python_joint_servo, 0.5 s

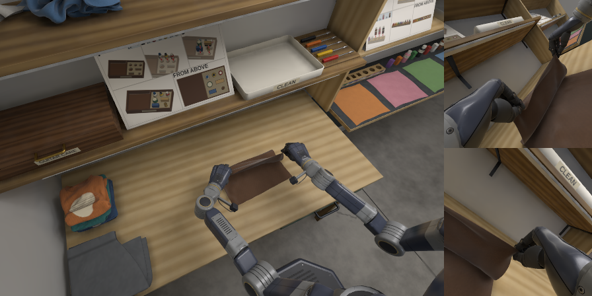R joints -18 18 -3 77 -44 -30 47, 643 -75 122, 58 -2 -82, 82 -2 58, 0, tips 14 47 124, 23 55 127, 4 50 125, -12 47 122, -28 49 109. L joints 31 39 -22 49 86 -61 -85, 654 211 123, 39 -42 -82, -56 60 -58, 0, tips 11 -46 123, 21 -47 125, 2 -52 128, -13 -47 121, -28 -49 109. Torso joints 677. Base. Camera 222 429 1063, 50 -22 -84, -42 -91 -1
right.servo_j([-0.309, 0.306, -0.048, 1.336, -0.761, -0.532, 0.822])
right.gripper.move(0.000)
right.move_thumb(0.014, 0.047, 0.124)
right.move_index(0.023, 0.055, 0.127)
right.move_middle(0.004, 0.050, 0.125)
right.move_ring(-0.012, 0.047, 0.122)
right.move_little(-0.028, 0.049, 0.109)
left.servo_j([0.539, 0.679, -0.388, 0.851, 1.500, -1.071, -1.488])
left.gripper.move(0.000)
left.move_thumb(0.011, -0.046, 0.123)
left.move_index(0.021, -0.047, 0.125)
left.move_middle(0.002, -0.052, 0.128)
left.move_ring(-0.013, -0.047, 0.121)
left.move_little(-0.028, -0.049, 0.109)
torso.move(0.677)
base.move(0.000, 0.000, 0.000)

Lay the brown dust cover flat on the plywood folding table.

right.servo_j([-0.345, 0.216, -0.040, 1.358, -0.882, -0.522, 0.957])
right.move_thumb(0.020, 0.083, 0.103)
right.move_index(0.018, 0.028, 0.114)
right.move_middle(0.005, 0.040, 0.120)
left.servo_j([0.579, 0.596, -0.386, 0.892, 1.489, -1.108, -1.549])
left.move_thumb(0.021, -0.079, 0.103)
left.move_index(0.018, -0.027, 0.115)
left.move_middle(0.005, -0.036, 0.119)
